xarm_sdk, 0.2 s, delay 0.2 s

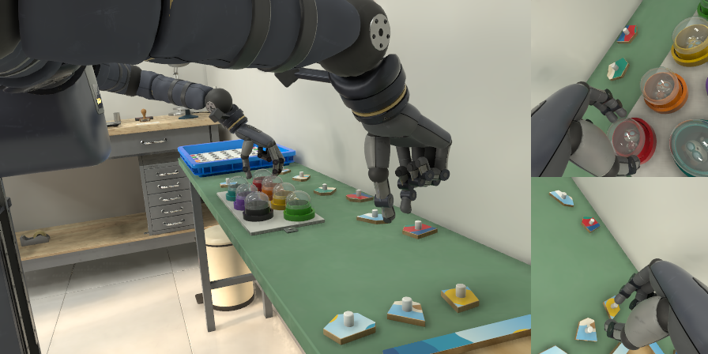R 470 -390 137, 0 0 -100, 91 42 0, 12, tips 15 28 124, 15 66 125, 7 44 74, -10 41 66, -21 39 60. L 489 261 53, 0 0 -100, -89 46 0, 53, tips 15 -11 124, 24 -78 126, 6 -79 125, -10 -43 56, -22 -42 51. Base. Camera 179 -829 301, 27 94 -22, 95 -30 -8
right.set_servo_cartesian([470.2, -390.0, 137.2, -179.9, 0.0, 115.1])
right.set_gripper_position(108)
right.move_thumb(14.9, 27.6, 124.2)
right.move_index(15.0, 65.9, 125.5)
right.move_middle(6.7, 43.7, 74.3)
right.move_ring(-10.0, 40.6, 66.3)
right.move_little(-21.1, 38.9, 59.7)
left.set_servo_cartesian([489.3, 261.2, 52.6, -180.0, 0.0, -117.3])
left.set_gripper_position(465)
left.move_thumb(14.9, -10.8, 124.5)
left.move_index(23.5, -77.9, 125.8)
left.move_middle(6.2, -78.8, 125.5)
left.move_ring(-10.1, -42.5, 56.0)
left.move_little(-21.8, -42.1, 51.1)
base.move(0.0, 0.0, 0.0)

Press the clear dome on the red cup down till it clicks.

right.set_servo_cartesian([470.2, -390.1, 137.2, -179.9, 0.0, 115.1])
right.set_gripper_position(112)
right.move_thumb(15.2, 27.9, 124.6)
right.move_index(15.0, 66.0, 125.4)
right.move_middle(6.6, 43.7, 74.5)
right.move_ring(-10.1, 40.7, 66.5)
right.move_little(-20.8, 38.8, 59.6)
left.set_servo_cartesian([489.6, 261.3, 52.9, -180.0, 0.0, -117.3])
left.set_gripper_position(530)
left.move_thumb(14.9, -8.8, 124.5)
left.move_index(23.5, -84.6, 125.8)
left.move_middle(6.2, -84.6, 125.4)
left.move_ring(-10.0, -42.0, 62.6)
left.move_little(-21.6, -39.5, 56.8)
